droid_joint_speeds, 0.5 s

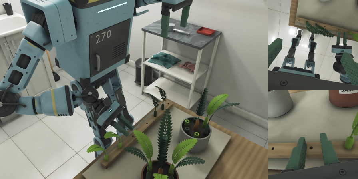R joints 8 53 -46 131 -24 -52 70, 387 -223 76, 88 15 -46, 17 -99 1, 27. L joints 115 1 -68 72 98 -115 75, 431 -28 455, 0 0 -100, 0 -100 0, 110. Torso joints 508. Base. Camera 770 -639 730, -51 60 -62, 76 65 0

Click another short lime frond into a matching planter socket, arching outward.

[-0.27, 0.23, 0.17, 0.02, -0.15, -0.02, 0.35, 0.76, 0.00, 0.00, 0.00, 0.00, 0.00, 0.00, 0.00, 0.00, 0.000, 0.000, 0.000, 0.000]
